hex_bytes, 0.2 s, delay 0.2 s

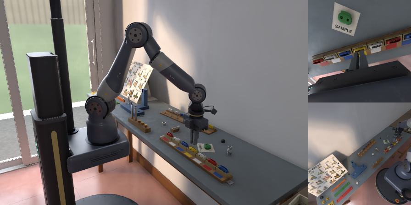R 184 496 930, 0 100 0, 55 0 -84, 6. Base. Camera 570, 1 32 95, 100 -2 0

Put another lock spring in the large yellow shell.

804804853800800800EEC800800800
